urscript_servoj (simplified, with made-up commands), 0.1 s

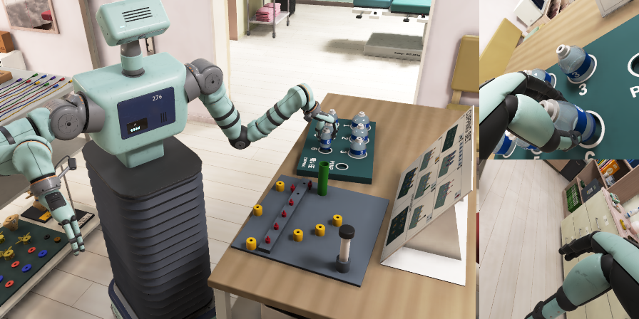R joints 14 86 10 127 100 -92 68, 428 -365 231, 0 0 -100, 100 0 0, 81, tips 13 -10 103, 18 89 104, 3 90 105. L joints 6 21 53 122 47 -125 64, 284 599 79, 2 1 -100, -40 -92 -2, 33, tips 13 -15 104, 20 -61 105, 5 -60 105. Torso joints 239. Base. Camera 1306 -507 925, -69 48 -53, 59 81 -3
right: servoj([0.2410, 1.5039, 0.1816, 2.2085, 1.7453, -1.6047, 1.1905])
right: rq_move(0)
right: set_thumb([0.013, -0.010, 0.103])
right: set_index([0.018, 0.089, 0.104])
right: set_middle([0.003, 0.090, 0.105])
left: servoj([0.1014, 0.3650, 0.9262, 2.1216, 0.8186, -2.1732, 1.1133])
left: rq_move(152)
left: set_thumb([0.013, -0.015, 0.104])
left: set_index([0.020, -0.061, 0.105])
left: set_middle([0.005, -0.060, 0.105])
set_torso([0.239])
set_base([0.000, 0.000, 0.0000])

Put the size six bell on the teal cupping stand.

left: servoj([0.0707, 0.3565, 0.9010, 2.1113, 0.7746, -2.1005, 1.0969])
left: rq_move(197)
left: set_thumb([0.014, -0.029, 0.102])
left: set_index([0.019, -0.052, 0.103])
left: set_middle([0.005, -0.054, 0.103])
set_base([0.000, 0.000, -0.0004])
